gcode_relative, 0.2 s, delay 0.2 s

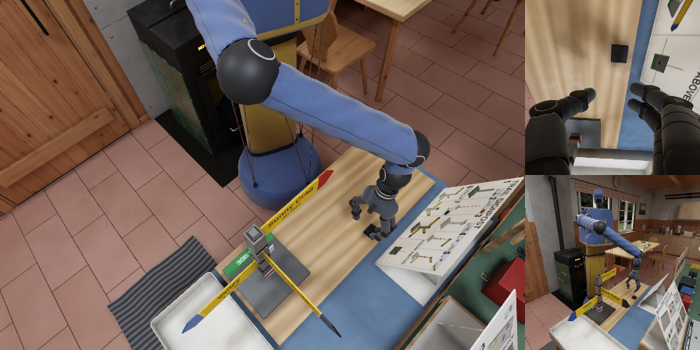R 809 64 912, 6 -15 -99, 91 42 -1, 56, tips 0 -40 177, 15 38 178, -15 38 178. Base. Camera 1137 -294 1922, -52 8 -85, 30 95 -10

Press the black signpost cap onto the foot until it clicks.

G91 G1 X-3.0 Y17.1 Z-32.7 A0.0 B0.0 C0.0 S57.2
